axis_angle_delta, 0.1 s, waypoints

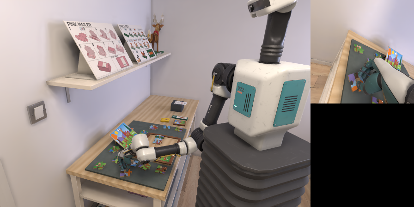R 446 -345 49, 0 0 -100, 50 -86 0, 14, tips 16 32 124, 24 62 125, 7 61 126, -10 40 66, -22 39 59. Base. Camera 573 501 742, -30 -88 -36, -95 32 1

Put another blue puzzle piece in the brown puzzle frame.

position: -0.1 -0.1 -1.0; rotation: -0.22 -0.04 -0.97 0.9; gripper: 0.7; thumb: -0.1 0.4 0.0; index: 0.0 -0.5 0.0; middle: 0.0 -0.6 0.0; ring: 0.0 0.0 -0.1; little: 0.0 0.0 0.0
base: 0.0 0.0 0.0
